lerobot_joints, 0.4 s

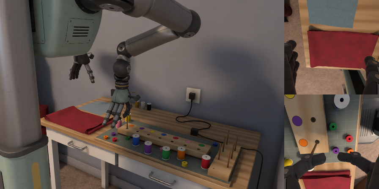R joints 79 17 -115 112 -67 -21 3, 355 -52 99, 1 -1 -100, -100 -2 -1, 19, tips 0 -19 128, 23 98 133, 0 18 130, -23 98 133. L joints 102 55 -120 108 -68 0 -128, 480 320 213, 0 0 -100, 0 -100 0, 126, tips 0 76 145, 23 -74 147, 0 -74 147, -23 -74 147. Torso joints 825. Base. Camera -423 -632 501, 82 50 -28, 53 -85 3
{"right_j1.pos": 78.7, "right_j2.pos": 16.5, "right_j3.pos": -115.3, "right_j4.pos": 112.0, "right_j5.pos": -67.4, "right_j6.pos": -21.3, "right_j7.pos": 2.8, "right_grip.pos": 15, "right_thumb_x.pos": 0.0, "right_thumb_y.pos": -19.1, "right_thumb_z.pos": 128.5, "right_index_x.pos": 23.0, "right_index_y.pos": 98.0, "right_index_z.pos": 133.2, "right_middle_x.pos": 0.0, "right_middle_y.pos": 17.9, "right_middle_z.pos": 130.4, "right_ring_x.pos": -23.0, "right_ring_y.pos": 98.0, "right_ring_z.pos": 133.2, "left_j1.pos": 101.6, "left_j2.pos": 54.8, "left_j3.pos": -120.1, "left_j4.pos": 108.4, "left_j5.pos": -68.4, "left_j6.pos": -0.1, "left_j7.pos": -128.2, "left_grip.pos": 100, "left_thumb_x.pos": 0.0, "left_thumb_y.pos": 75.7, "left_thumb_z.pos": 144.9, "left_index_x.pos": 23.0, "left_index_y.pos": -74.1, "left_index_z.pos": 146.5, "left_middle_x.pos": 0.0, "left_middle_y.pos": -74.1, "left_middle_z.pos": 146.5, "left_ring_x.pos": -23.0, "left_ring_y.pos": -74.1, "left_ring_z.pos": 146.5, "t1.pos": 824.8, "forward.pos": 0.0, "left.pos": 0.0, "turn_left.pos": 0.0}

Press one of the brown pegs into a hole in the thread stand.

{"right_j1.pos": 77.3, "right_j2.pos": 16.7, "right_j3.pos": -116.1, "right_j4.pos": 110.1, "right_j5.pos": -66.0, "right_j6.pos": -21.7, "right_j7.pos": 0.7, "right_grip.pos": 15, "right_thumb_x.pos": 0.0, "right_thumb_y.pos": -19.3, "right_thumb_z.pos": 128.5, "right_index_x.pos": 23.0, "right_index_y.pos": 104.8, "right_index_z.pos": 127.3, "right_middle_x.pos": 0.0, "right_middle_y.pos": 17.9, "right_middle_z.pos": 130.3, "right_ring_x.pos": -23.0, "right_ring_y.pos": 104.8, "right_ring_z.pos": 127.3, "left_j1.pos": 101.5, "left_j2.pos": 54.4, "left_j3.pos": -120.1, "left_j4.pos": 107.9, "left_j5.pos": -68.4, "left_j6.pos": 0.2, "left_j7.pos": -128.3, "left_grip.pos": 100, "left_thumb_x.pos": 0.0, "left_thumb_y.pos": 75.8, "left_thumb_z.pos": 144.9, "left_index_x.pos": 23.0, "left_index_y.pos": -74.1, "left_index_z.pos": 146.5, "left_middle_x.pos": 0.0, "left_middle_y.pos": -74.1, "left_middle_z.pos": 146.5, "left_ring_x.pos": -23.0, "left_ring_y.pos": -74.1, "left_ring_z.pos": 146.5, "t1.pos": 823.9, "forward.pos": 0.1, "left.pos": 0.1, "turn_left.pos": 0.0}
